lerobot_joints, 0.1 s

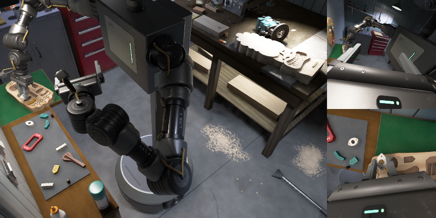R joints 89 62 -123 98 -37 -9 -80, 525 -437 105, 32 13 -94, 40 -92 0, 27. L joints 56 47 -21 126 -50 47 -83, 359 130 549, -35 -94 -7, -93 34 12, 110. Torso joints 816. Base. Camera 534 790 1056, -42 -53 -74, -79 61 0
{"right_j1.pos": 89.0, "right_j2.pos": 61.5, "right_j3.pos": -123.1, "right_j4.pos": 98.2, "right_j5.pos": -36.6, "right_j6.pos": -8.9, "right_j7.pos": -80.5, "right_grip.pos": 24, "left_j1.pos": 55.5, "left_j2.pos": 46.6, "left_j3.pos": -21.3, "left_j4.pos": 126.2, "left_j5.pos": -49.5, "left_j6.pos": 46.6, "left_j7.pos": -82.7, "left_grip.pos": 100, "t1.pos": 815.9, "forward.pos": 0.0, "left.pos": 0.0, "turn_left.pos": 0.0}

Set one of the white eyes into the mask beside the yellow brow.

{"right_j1.pos": 84.7, "right_j2.pos": 63.9, "right_j3.pos": -121.0, "right_j4.pos": 92.1, "right_j5.pos": -34.4, "right_j6.pos": -3.3, "right_j7.pos": -91.6, "right_grip.pos": 0, "left_j1.pos": 55.6, "left_j2.pos": 46.6, "left_j3.pos": -21.3, "left_j4.pos": 126.1, "left_j5.pos": -49.5, "left_j6.pos": 46.7, "left_j7.pos": -82.8, "left_grip.pos": 100, "t1.pos": 815.6, "forward.pos": 0.2, "left.pos": 0.0, "turn_left.pos": 0.0}
